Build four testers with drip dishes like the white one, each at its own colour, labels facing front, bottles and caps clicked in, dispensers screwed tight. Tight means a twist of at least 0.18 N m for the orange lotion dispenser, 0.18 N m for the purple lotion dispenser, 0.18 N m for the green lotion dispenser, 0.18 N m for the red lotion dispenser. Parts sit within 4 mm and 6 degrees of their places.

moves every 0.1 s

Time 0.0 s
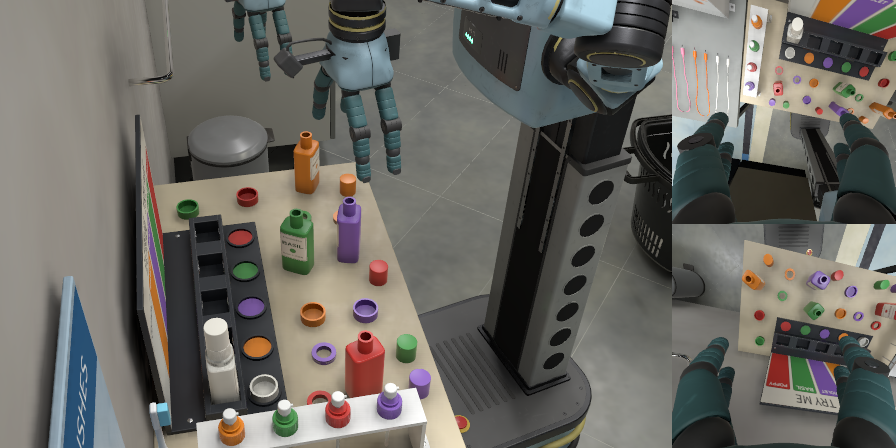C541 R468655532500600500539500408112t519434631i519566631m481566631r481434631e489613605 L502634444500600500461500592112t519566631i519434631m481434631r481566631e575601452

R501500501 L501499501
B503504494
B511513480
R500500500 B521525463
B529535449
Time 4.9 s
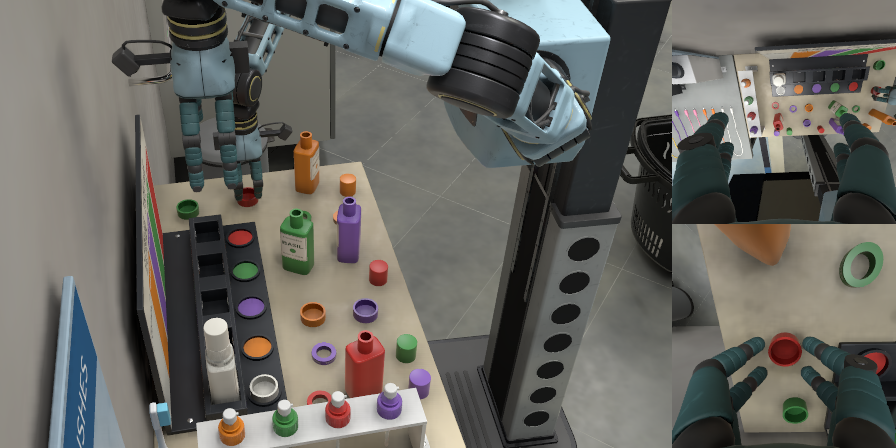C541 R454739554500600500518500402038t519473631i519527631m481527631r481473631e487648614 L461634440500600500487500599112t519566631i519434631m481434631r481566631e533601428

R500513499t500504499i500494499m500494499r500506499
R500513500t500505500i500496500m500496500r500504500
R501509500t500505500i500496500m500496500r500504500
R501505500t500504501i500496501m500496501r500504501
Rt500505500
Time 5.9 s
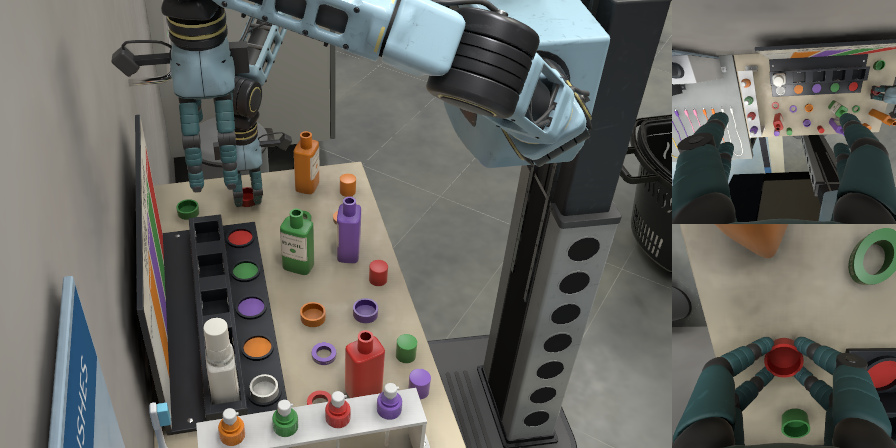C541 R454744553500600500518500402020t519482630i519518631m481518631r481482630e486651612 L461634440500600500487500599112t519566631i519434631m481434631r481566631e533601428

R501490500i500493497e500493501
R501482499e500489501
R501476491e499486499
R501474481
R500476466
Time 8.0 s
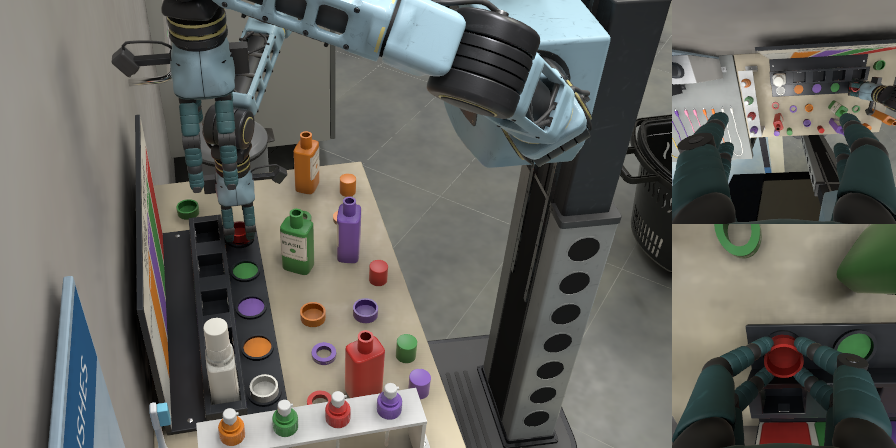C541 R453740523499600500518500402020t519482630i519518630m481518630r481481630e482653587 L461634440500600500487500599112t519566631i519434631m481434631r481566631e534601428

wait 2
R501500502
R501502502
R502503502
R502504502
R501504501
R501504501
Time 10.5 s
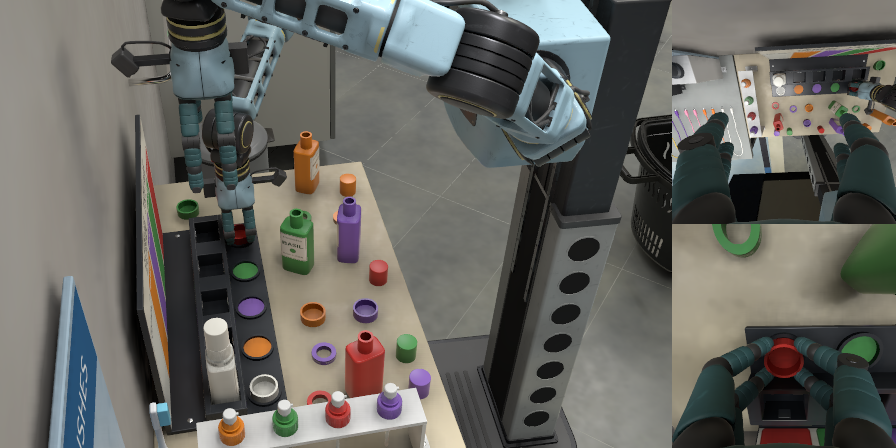C541 R453742523500600501518500402020t519482630i519518630m481518630r481482630e482654587 L461634440500600500487500599112t519566631i519434631m481434631r481566631e533601428

Ri501492497m501492497r501509497
hold
Rt500504499i501493498m501493498r501507498
R501499501i501494499m501493498r501507498
R501498501i501494499m501493498r501507498
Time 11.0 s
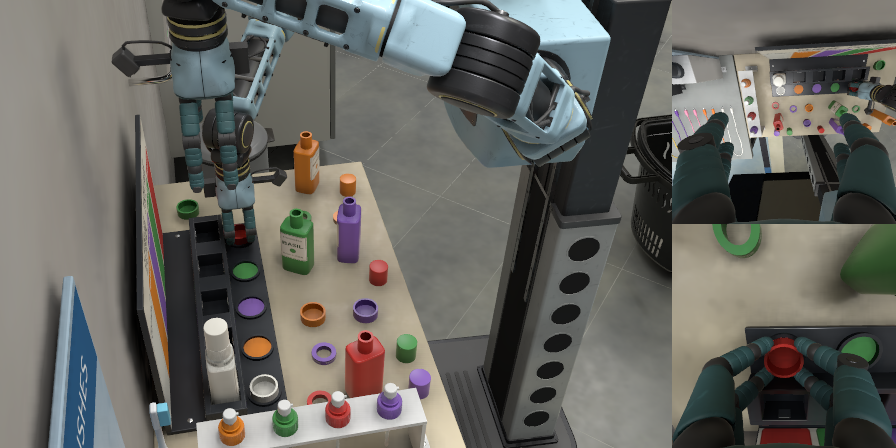C541 R453742523500600501518500402020t519482630i519518630m481518630r481482630e482654587 L461634440500600500487500599112t519566631i519434631m481434631r481566631e534601428

R501496501i501493498m501493498r501507498
R501496501
R501496501
hold
hold
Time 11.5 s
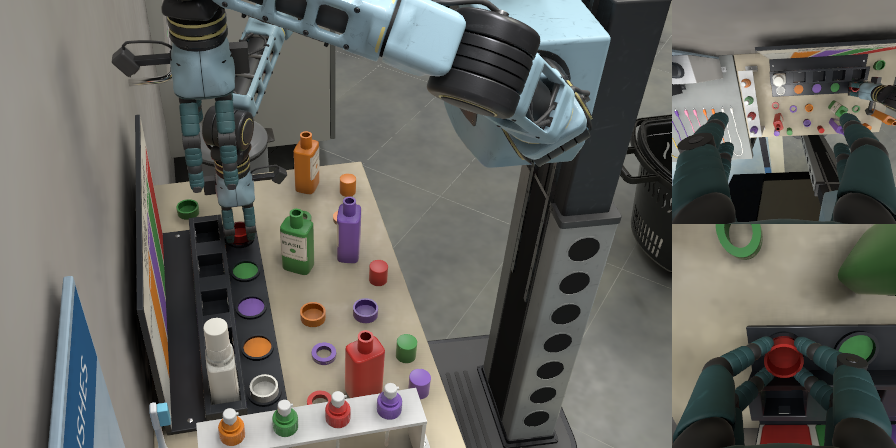C541 R453740523500600500518500402020t519482630i519518630m481518630r481482630e482653587 L461634440500600500487500599112t519566631i519434631m481434631r481566631e534601428

hold
R501500501
R501501501499500500500
R501503501
R501503501i501493498m501493498r501507498
R500503501i501493498m501493498r501507498
R500503501i501493498m501493498r501507498
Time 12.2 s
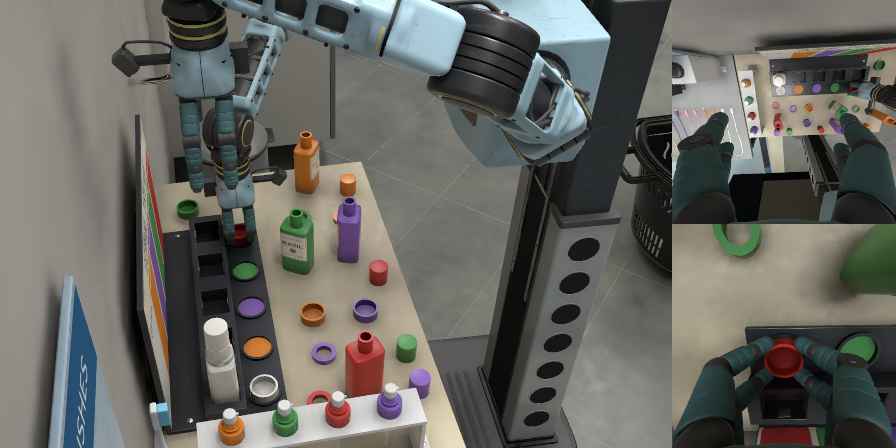C541 R453742523500600500518500402020t519482630i519518630m481518630r481482630e482654587 L461634440500600500487500599112t519566631i519434631m481434631r481566631e534601428

R501502501i501493498m501493498r501507498
R501499501t499505498i501491497m501492497r501509497
Ri501491497m501491497r501510497
Ri501491497m501491497r501510497
Ri501491497m501491497r501509497
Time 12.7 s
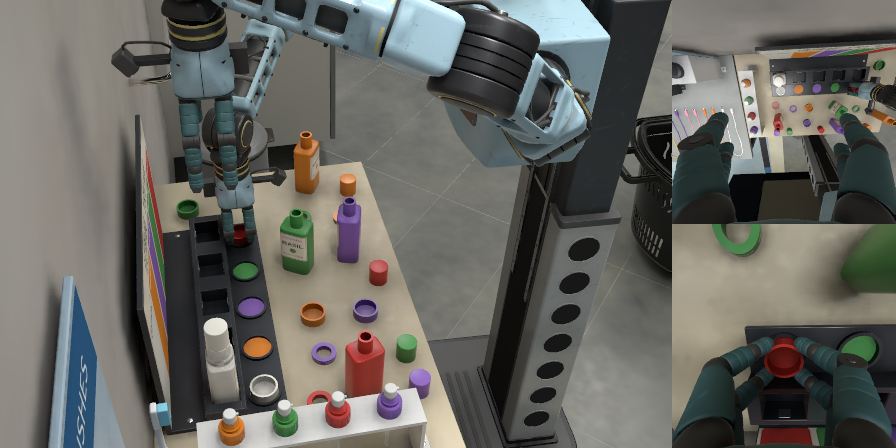C541 R453742523500600500518500402020t519482630i519518630m481518630r481482630e482654587 L461634440500600500487500599112t519566631i519434631m481434631r481566631e534601428

Ri501491497m501491497r501509497
Ri501491497m501491497r501509497
Rt499504499i501493498m501493498r501507498 Lt500494500i500506500m500506500r500494500
Rt500501499i500498499m500498499r500502499 L502498502t500488500i500512500m500512500r500488500
R501499501t500499500i500501500m500501500r500499500 L503499504t500488500i500512500m500512500r500488500
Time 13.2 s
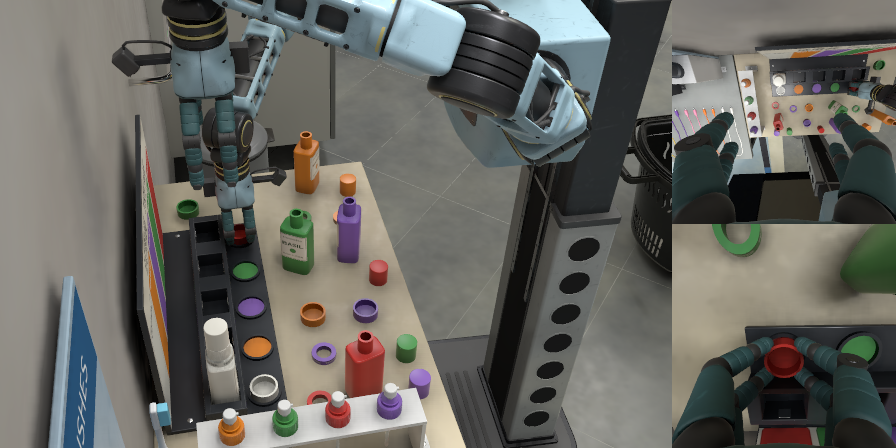C541 R453742523500600500518500402021t519482630i519518630m481519630r481482630e482654587 L461634440500600500487500599105t519560631i519439631m481439631r481561631e534601428

R501498501t500497500i500503500m500503500r500497500 L507507510t500489500i500511500m500511500r500489500
R501496501t500496500i500504500m500504500r500496500 L511518515500499500500t500489500i500511500m500511500r500489500
R501490501 L514530519t500489500i500511500m500511500r500489500e507512484
R501483501t500498500 L516540521t500489500i500511500m500511500r500489500
R499476502500501501500t500498500i500502500m500502500r500498500 L517549523500499500500t500489500i500511500m500511500r500489500e505521479
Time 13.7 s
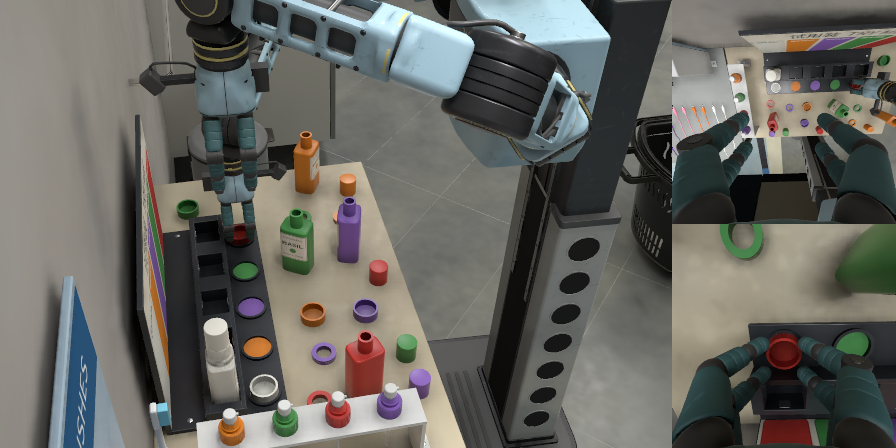C541 R453738523500600500518500402029t519477630i519523630m481523630r481477630e482653588 L466646447500600500486500599067t519541631i519457631m481457631r481543631e537604423

R495473505500504500500t500496501i500504501m500504501r500496501 L517555524t500489500i500511500m500511500r500489500e503523480
R485476513500511500500t500496501i500504501 L518561524501499500500t500489500i500511500m500511500r500489500e500525482
R475483521500519500500m500503501 L517564524501499500500t500495500i500510500m500510500r500490500e497527484
R465491528500526500500t500498500i500502500m500502500r500498500 L517567524t500495500i500505500m500505500r500495500
R460497531500531500500 L517569524500499500500t500498499i500502499m500502499r500498499e491526490
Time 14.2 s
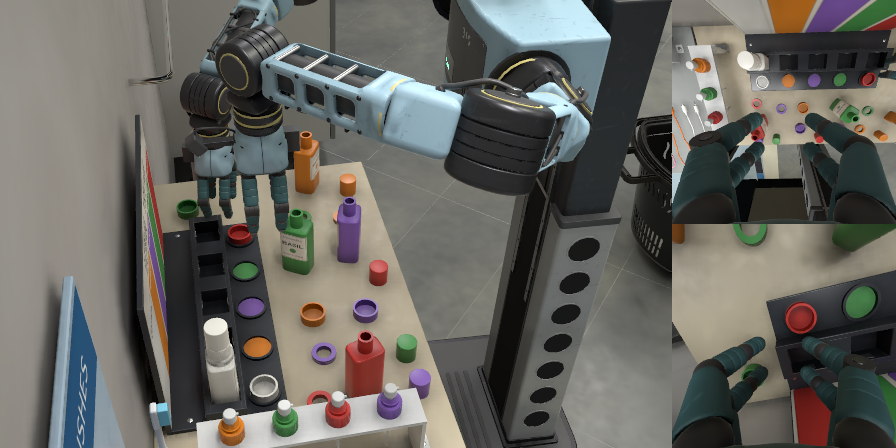C541 R442729531500600500493500400038t519473631i519527631m481527631r481473631e482649592 L473675457500600500485500599043t519529631i519470632m481470632r481530632e537615415

R458504533500532500500 L517571524t500490498i500511497m500511497r500489497e489527492
R460507532500531501500 L518571524501499500500t500499500i500502500m500502500r500498500e486524497
R467511527500525501500 L518570524501499500500e483527499
R476513520500519501500 L517568523i500497501m500497501r500503501e480527502
R486515512500511501500 L517566523500499501500
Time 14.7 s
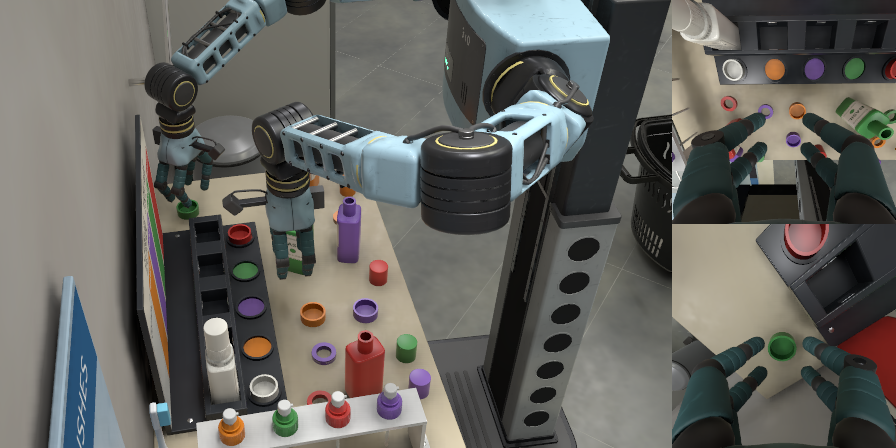C541 R428733543500600499455499411039t519472631i519527631m481527631r481473631e482653592 L480704467501600499483501599038t519527631i519473631m481473631r481527631e530627414

R494515506 L517564522t500501500e478531506
R499511502 L516559521500499501500
R501507500 L514554518
L509546513
L505538507e489526507
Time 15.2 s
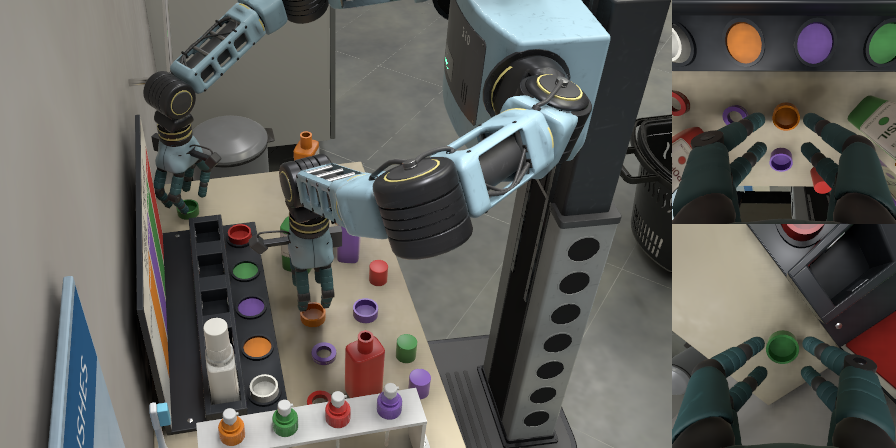C541 R426738544499600499451499413039t519472631i519527631m481527631r481473631e482656590 L487731476500600499482501598039t519528631i519473631m481473631r481528631e520639418

L502525503e496521501
L501514501
L501505500
R502500501
hold
hold
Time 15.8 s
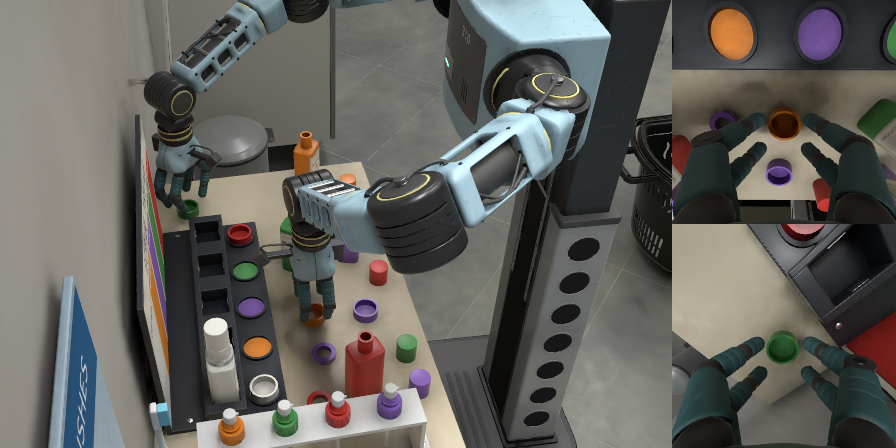C541 R426738544499600499452499413039t519472631i519527631m481527631r481473631e482656590 L487738476500600499482500598039t519528631i519473631m481473631r481528631e519645419

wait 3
L501499501
hold
hold
L501505500
L501510500t500499500i500501500m500501500r500499500
L501514500t500496499i500506499m500506499r500494499
L502513501t500495500i500505500m500505500r500495500
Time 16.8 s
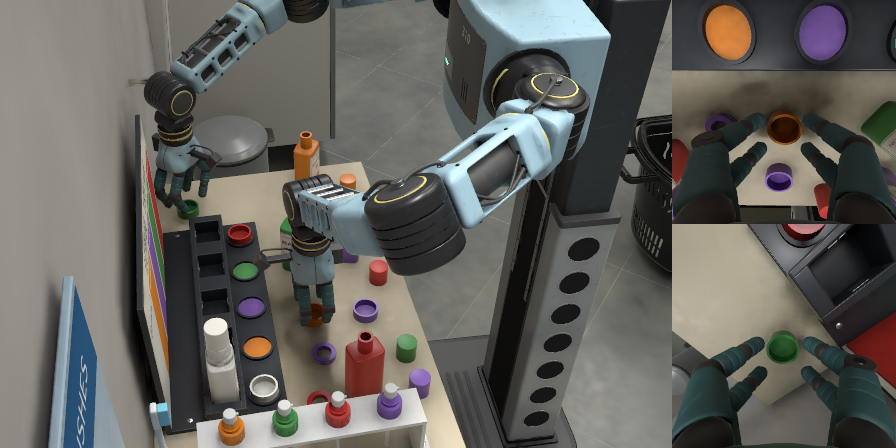C541 R426738544499600500452499413039t519472631i519527631m481527631r481473631e482656590 L487740476500600499482501598038t519527631i519473631m481473631r481527631e519646419

L501509501t500495500i500505500m500505500r500495500
Lt500496500i500504500m500504500r500496500
L501501500t500495500i500504500m500504500r500496500
Lt500499500i500501500m500501500r500499500
Lt500497499i500506498m500506498r500494498
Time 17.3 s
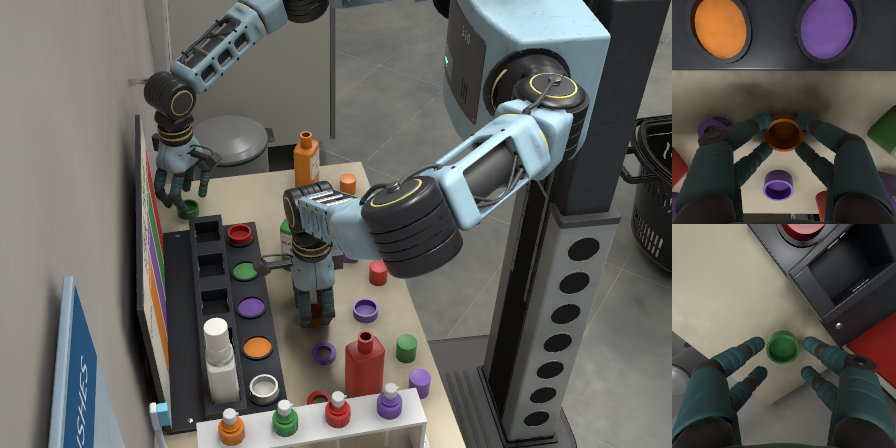C541 R426738544499600499452499413039t519472631i519527631m481527631r481473631e482656590 L487743476500600499482500598025t519520631i519479631m481479631r481521631e518648420

Lt500494497i500512496m500511496r500489496
Lt500492497i500514495m500514495r500486495
L501498500m500512496
L501491500
L499482499
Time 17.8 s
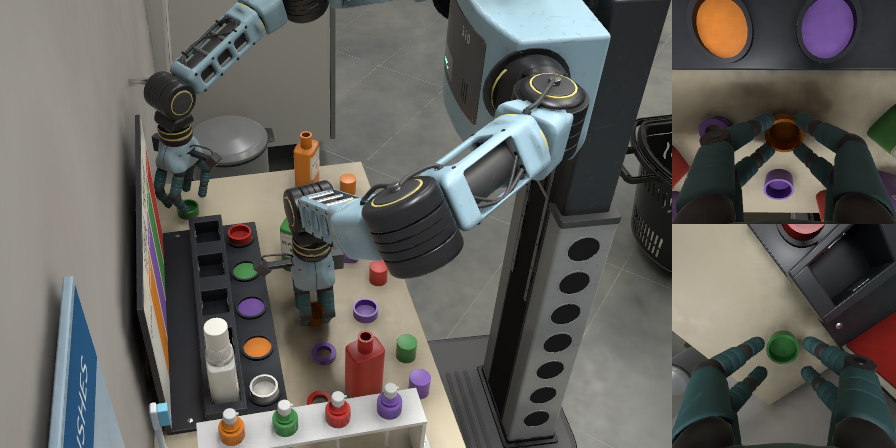C541 R426738544499600500452499413039t519472631i519527631m481527631r481473631e482656590 L487743476500600499482501598020t519518630i519482630m481483630r481518630e519647419

L494477495
L487478490
L476482480
L467486473
L462491468500499500500
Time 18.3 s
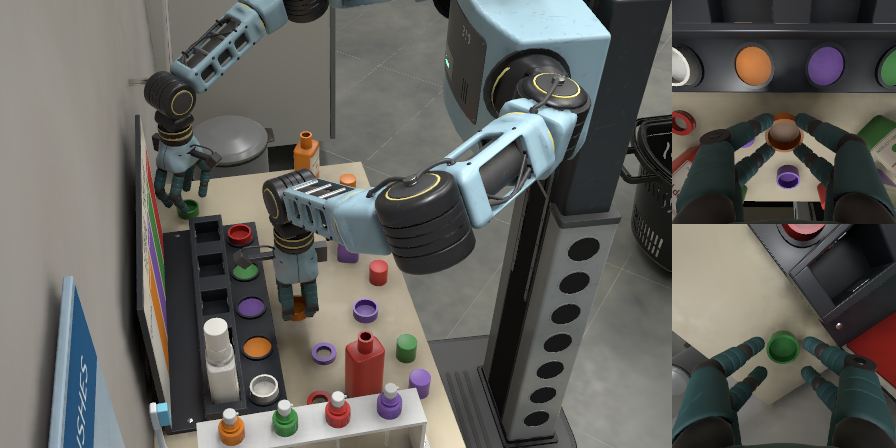C541 R426738544499600499452499413039t519472631i519527631m481527631r481473631e482656590 L479734470500600500482500598020t519518630i519482630m481483630r481518630e521643417

L462496468
L469503474
L478509481
L488514489e492506505
L494516495e493505506
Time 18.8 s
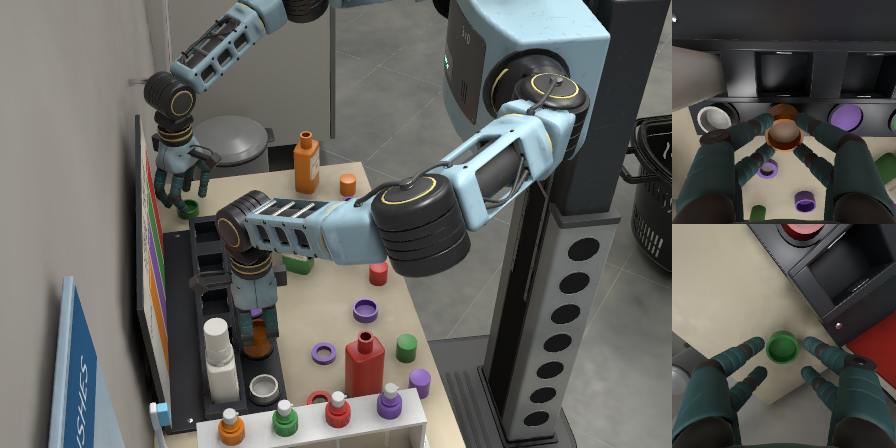C541 R426738544499600500452499413039t519472631i519527631m481527631r481473631e482656590 L466736459500600500481500598020t519518630i519482630m481483630r481518630e520645418

L499513499
L501507501
L501502501
hold
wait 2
L502501501
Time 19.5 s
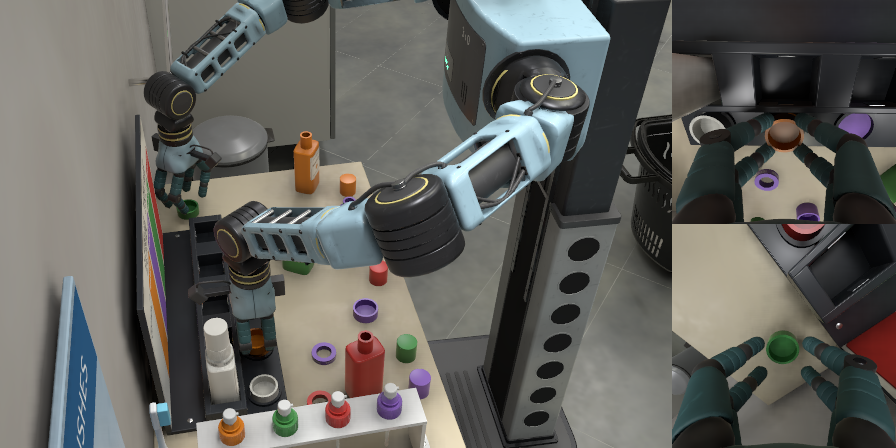C541 R426738544499600500452499413039t519472631i519527631m481527631r481473631e482656590 L465740458500600500481500598020t519518630i519482630m481483630r481518630e519646419

L502502502
L502503502
L501503501
L501503500
L501503500
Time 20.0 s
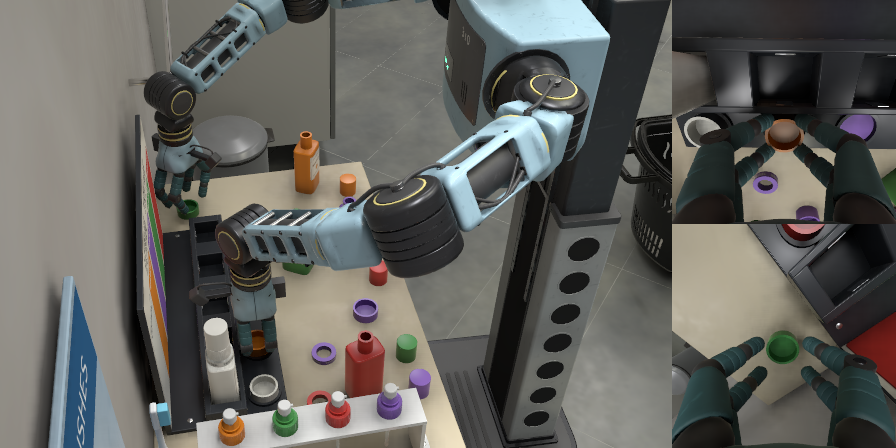C541 R426738544499600500452499413039t519472631i519527631m481527631r481473631e482656590 L465741459500600500481500598020t519518630i519482630m481483630r481518630e519647419

hold
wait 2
L501499501t500495499i500508498m500508498r500492498
L501498501t500498499i500503499m500503499r500497499
Lt500501500i500499500m500499500r500501500
L501497501t500503500i500497500m500497500r500503500
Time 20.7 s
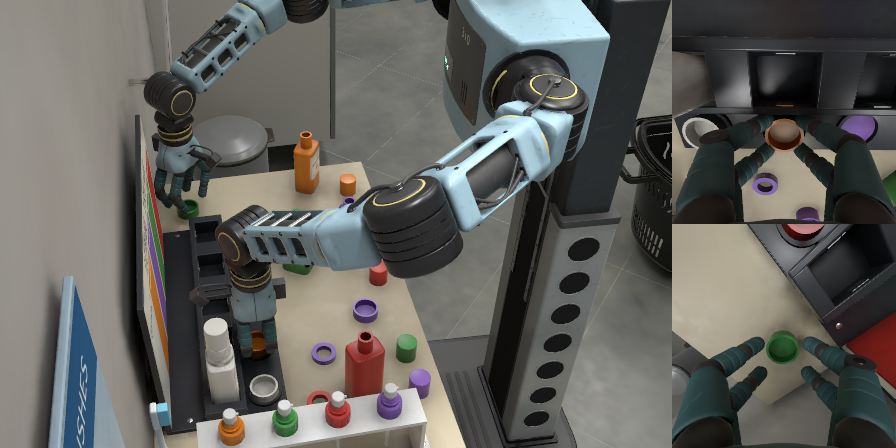C541 R426738544499600500452499413039t519472631i519527631m481527631r481473631e482656590 L465742459500600500481500598022t519519630i519481630m481482630r481519630e519647419

L501492500t500504500i500497500m500497500r500503500
L501486501
L502478504500501500500m500498500
L504471509500503500500t500505500i500494500m500493500r500506500
L508466522500508500500t499511501i500488501m500487501r500512501
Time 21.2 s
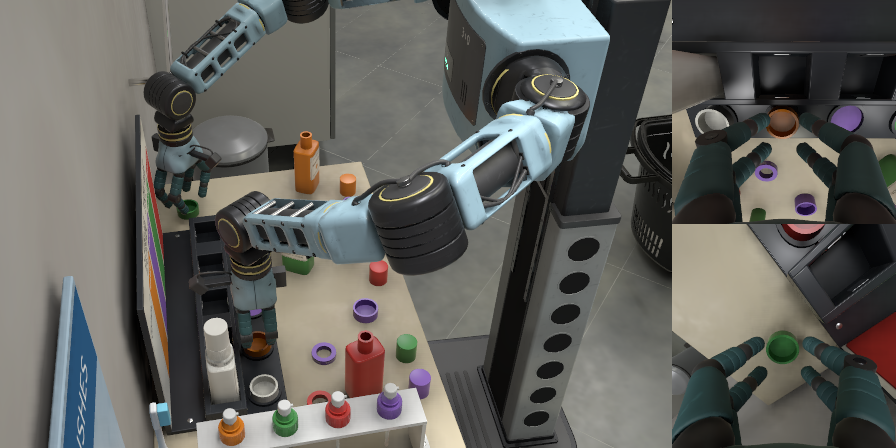C541 R426738544499600500452499413039t519472631i519527631m481527631r481473631e482656590 L466736459500600500482500598029t519523630i519478630m481478630r481522630e520644418

L511464536500512500500i500488501
L515463550500516500500t500507501r500508501
L517463559500519500500t500503500m500496500e482481520
L519465563500521499500
L519467563500521499500t500501500
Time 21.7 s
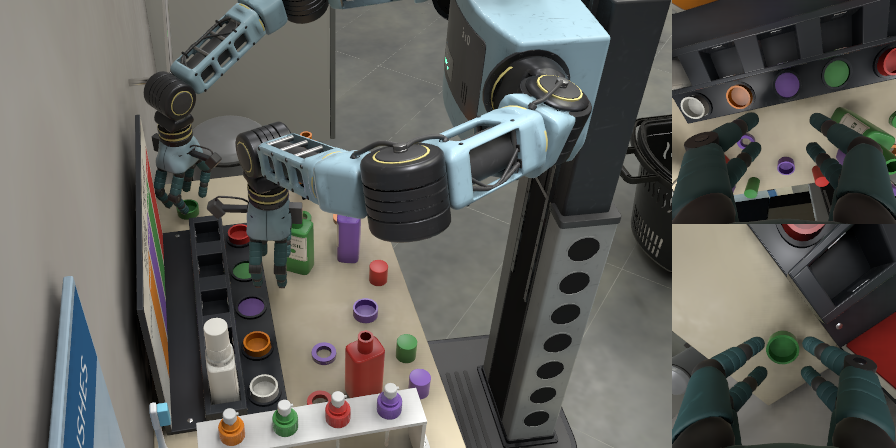C541 R426738544499600500452499413039t519472631i519527631m481527631r481473631e482656590 L472718482499600499508501600053t519534631i519466631m481466631r481534631e515636424

L519472562500521499500r500501500
L518477559500520499500
L516484548500516499500
L512490536501511500500
L507499520501507500500
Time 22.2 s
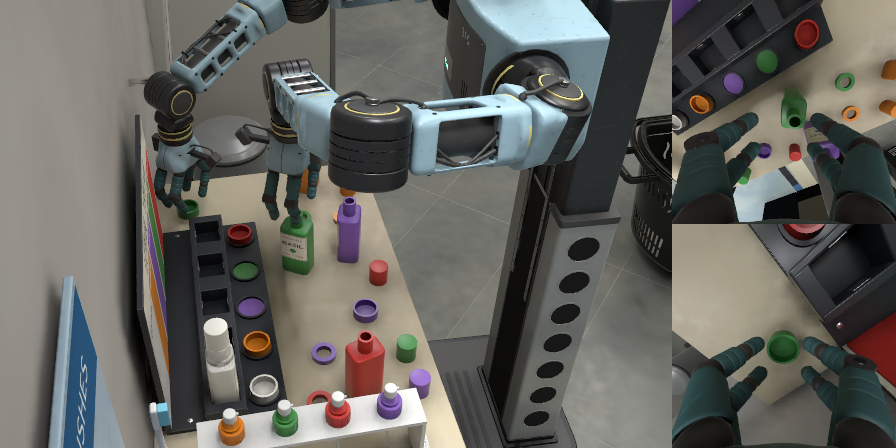C541 R426738544499600499452499413039t519472631i519527631m481527631r481473631e482656590 L480708506499600499535501594053t519535631i519466631m481465631r481535631e506632437

L504507509
L502509502
L501508500
hold
L501502500
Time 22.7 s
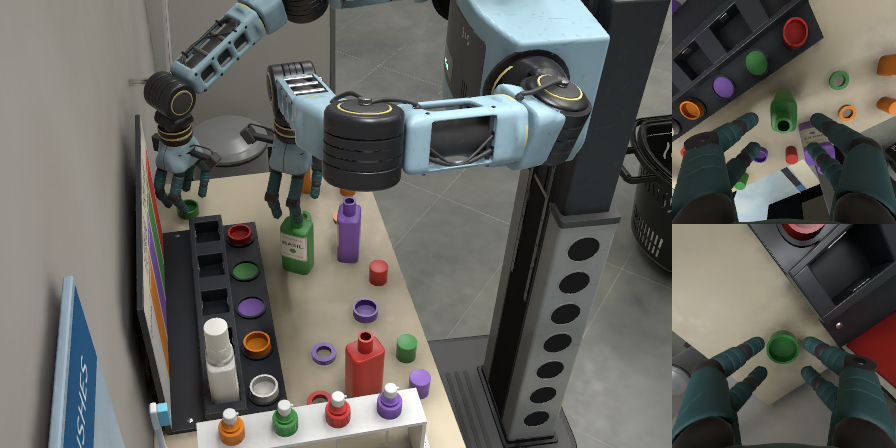C541 R426738544499600499452499413039t519472631i519527631m481527631r481473631e482656590 L480711508500600499538501593053t519535631i519466631m481465631r481535631e505633439

hold
hold
hold
L501506500
L501514500
L500527500e496509504
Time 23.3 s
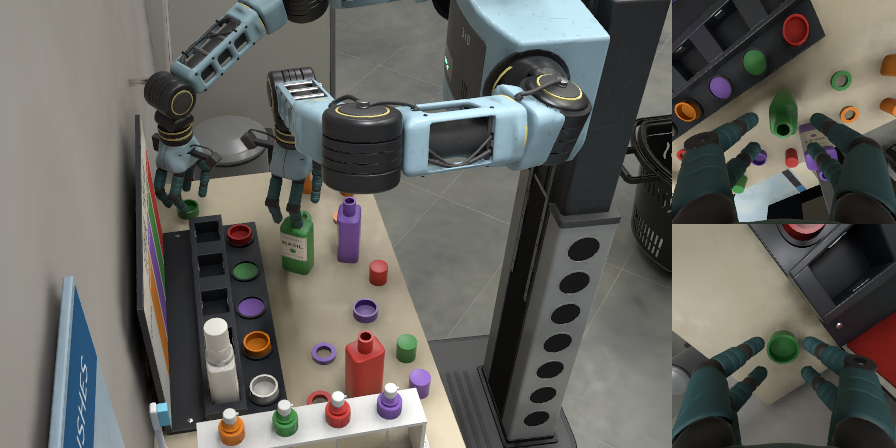C541 R426738544499600499452499413039t519472631i519527631m481527631r481473631e482656590 L480715508500600500538501593053t519535631i519466631m481465631r481535631e505635440

L500535500t500499500i500501500m500501500r500499500
L500532500t500494500i500509499m500509499r500491499
L501523500t500495500i500505500m500505500r500495500
L501512499t500488500i500511500m500511500r500489500
Lt500493499i500509498m500509499r500491498
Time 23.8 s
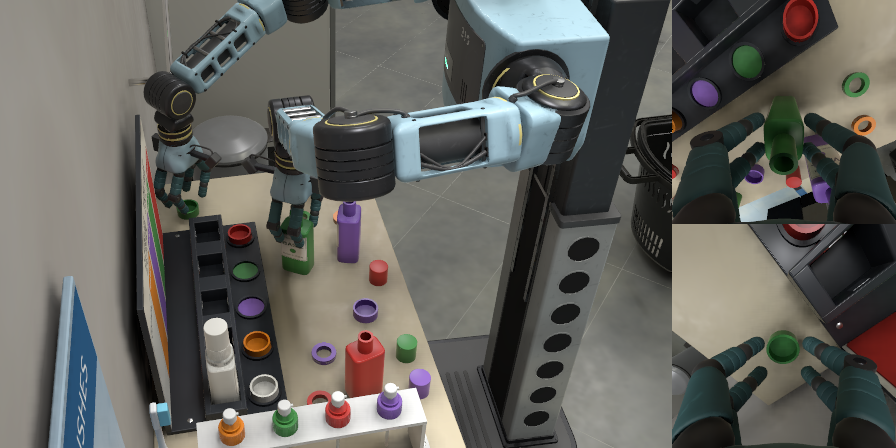C541 R426738544499600499452499413039t519472631i519527631m481527631r481473631e482656590 L480726508500600500538500593036t519526631i519474631m481473631r481527631e503640442

L501501500t500496500i500504500m500503500r500496500
Lt500496499i500506499m500505499r500494499
Lt500489497i500516495m500516495r500483495
L501500500t500482494i500527490m500527490r500472490
Lt500481493i500529488m500529489r500470488
Lm500528489
Lr500472488
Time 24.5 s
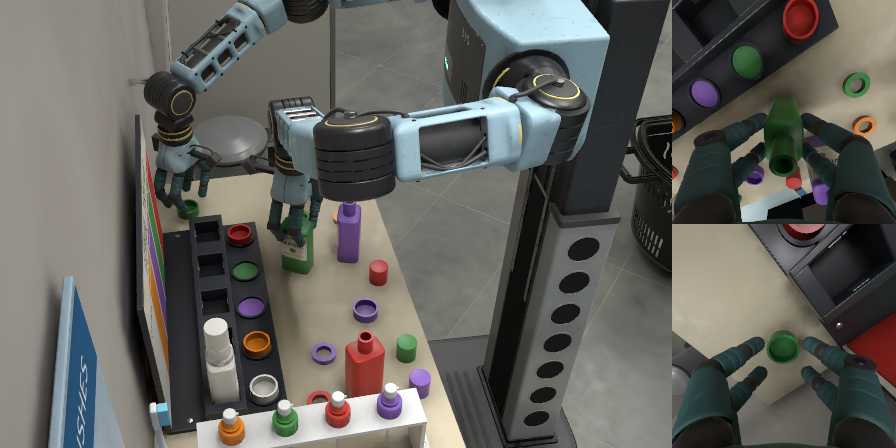C541 R426738544499600499452499413039t519472631i519527631m481527631r481473631e482656590 L480726508500600500538501593031t519523630i519476631m481476630r481523631e503640442

hold
L502500499
hold
hold
L501500500
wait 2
L501497500
L501494500
L501490500500499500500
